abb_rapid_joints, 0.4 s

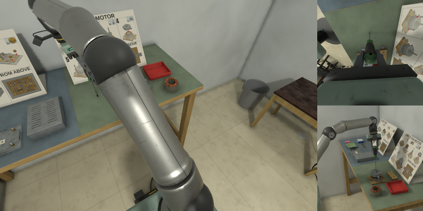R joints -15 35 -1 56 -11 92 108, 629 104 178, -1 -21 -98, 100 -8 0, 33. Torso joints 329. Base. Camera 0 111 540, 59 -33 -74, -48 -88 0
MoveAbsJ [-14.7,35.4,-0.8,56.1,-10.9,92.3,108.2], vmax, fine, tool0;
g_MoveTo 33.4;
Set_torso [329.0];
Set_base [0.0,0.0,0.0];

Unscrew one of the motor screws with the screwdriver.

MoveAbsJ [-8.2,32.9,2.7,61.1,-0.1,85.9,104.8], vmax, fine, tool0;
g_MoveTo 28.3;
Set_torso [328.2];
Set_base [0.2,0.0,0.0];
